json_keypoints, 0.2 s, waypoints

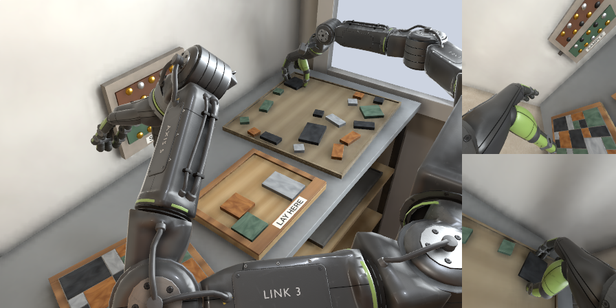R 638 -527 27, 1 1 -100, 98 -18 1, 59, tips 15 9 125, 24 83 125, 7 84 126, -10 40 66, -21 39 59. L 513 258 275, 14 30 -94, -99 0 -15, 96, tips 15 12 123, 21 -106 124, 4 -106 125, -13 -107 122, -28 -104 102. Base. Camera 45 570 701, 50 -60 -63, -80 -60 -5
{"right": {"points": [636.5, -527.7, 147.4, 598.7, -519.9, 27.1, 676.5, -534.3, 27.8], "thumb": [15.2, 9.4, 124.5], "index": [24.2, 83.4, 125.4], "middle": [6.7, 83.7, 125.5], "ring": [-9.6, 40.1, 65.7], "little": [-21.0, 39.1, 59.3]}, "left": {"points": [496.1, 222.2, 388.1, 455.8, 258.1, 266.3, 570.5, 258.3, 283.6], "thumb": [15.1, 12.0, 123.1], "index": [21.1, -105.6, 124.2], "middle": [4.0, -106.2, 125.3], "ring": [-12.5, -106.9, 121.5], "little": [-28.1, -104.4, 102.2]}, "base": [0.0, 0.0, 0.000]}

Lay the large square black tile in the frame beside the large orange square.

{"right": {"points": [630.7, -527.0, 147.8, 592.8, -519.1, 27.4, 671.0, -533.6, 28.1], "thumb": [15.0, 9.2, 124.5], "index": [24.2, 83.6, 125.4], "middle": [6.7, 84.5, 125.6], "ring": [-9.6, 40.1, 65.8], "little": [-20.7, 39.0, 59.3]}, "left": {"points": [496.0, 222.2, 388.3, 455.7, 258.0, 266.4, 570.4, 258.2, 283.7]}, "base": [0.1, 0.2, 0.000]}
